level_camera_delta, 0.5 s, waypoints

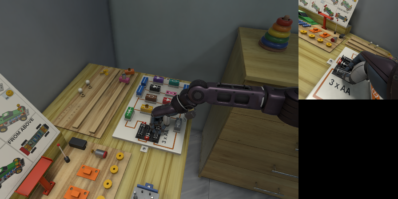R 37 533 389, -15 94 -30, -95 -5 30, 3, tips 12 28 104, 13 50 106, 6 37 53, -9 35 47, -18 35 43. Base. Camera 568, 1 70 72, 100 -2 0

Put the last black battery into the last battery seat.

R500501500505500499505t500495500i499504500m500500500r500500500l500500500 B500500500
